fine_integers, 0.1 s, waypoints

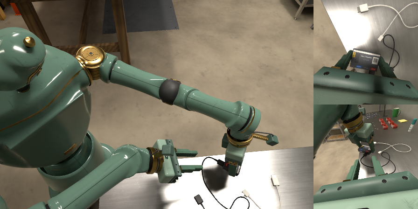R 625 191 141, 60 70 -40, 78 -62 8, 36. L 720 299 73, 23 -4 -97, 20 -98 9, 74. Camera 705 -74 765, -38 45 -80, 77 64 -1
62522,19056,14087,-20727,-10703,-14118,3611,72047,29909,7334,30366,3166,3512,7430

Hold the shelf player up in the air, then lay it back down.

62511,19046,14091,-20792,-10668,-13933,3611,70997,29613,7956,30033,5465,2943,6423
